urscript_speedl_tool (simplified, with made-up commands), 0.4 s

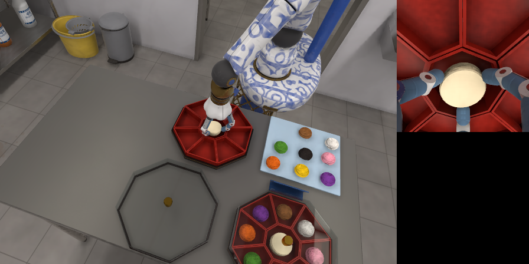R 106 715 512, 0 100 0, 31 0 -95, 52, tips 0 -34 146, 30 17 146, -29 17 146. Base. Camera 757, 6 83 56, 100 -7 0

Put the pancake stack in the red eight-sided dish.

speedl(in_tool([0.000, 0.000, 0.000, 0.00, 0.00, 0.00]), a=5)
rq_move(152)
set_thumb([0.000, -0.010, 0.001])
set_index([0.011, 0.006, 0.001])
set_middle([-0.010, 0.005, 0.001])
set_base([0.000, 0.000, 0.000])
